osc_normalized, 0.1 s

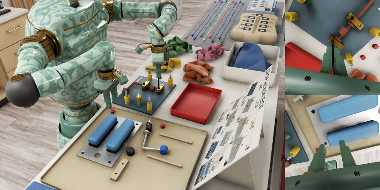R 382 -215 131, 1 1 -100, -6 -100 -1, 30. L 460 60 119, -1 1 -100, -37 93 1, 4. Base. Camera 881 -894 737, -39 72 -57, 90 44 -6

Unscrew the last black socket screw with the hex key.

[0.000, 0.000, 0.000, 0.000, 0.000, 0.000, 0.45, -0.001, -0.003, -0.001, -0.006, 0.002, -0.349, 1.00, 0.000, 0.000, 0.000]
